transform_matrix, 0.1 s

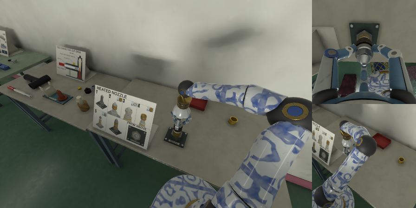R 469 124 155, 0 0 -100, -66 -75 0, 39, tips 0 -27 146, 23 15 146, -24 14 146. Base. Camera 20 167 751, 69 14 -71, 20 -98 0
matrix: 0.753 -0.658 0.002 0.469 -0.658 -0.753 0.004 0.124 -0.001 -0.005 -1.000 0.155; gripper: 0.039; thumb: 0.000 -0.027 0.146; index: 0.023 0.015 0.146; middle: -0.024 0.014 0.146
base: 0.000 0.000 0.000

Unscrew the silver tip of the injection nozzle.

matrix: 0.747 -0.664 0.002 0.469 -0.664 -0.747 0.004 0.124 -0.001 -0.004 -1.000 0.155; gripper: 0.038; thumb: 0.000 -0.028 0.146; index: 0.023 0.016 0.146; middle: -0.025 0.014 0.146
